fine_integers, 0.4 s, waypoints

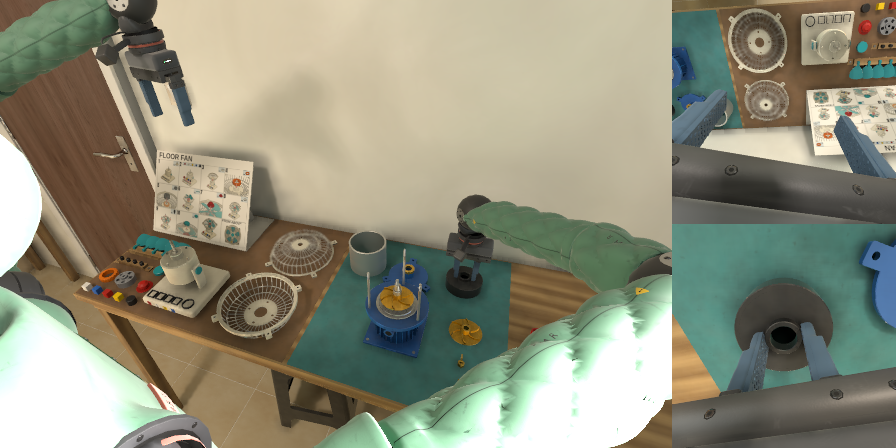R 887 -193 826, 0 0 -100, -21 98 0, 35. L 516 350 1334, 0 0 -100, 8 100 0, 110. Base. Camera 108 -363 1571, 64 49 -59, 56 -82 -8
88723,-19318,82639,-3367,31230,-18,3519,51610,34959,133411,1197,31376,-38,11000,0,0,0

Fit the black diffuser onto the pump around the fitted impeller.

88468,-19267,85439,-3355,31219,9,2379,51634,34945,133405,1197,31377,-40,11000,0,0,2
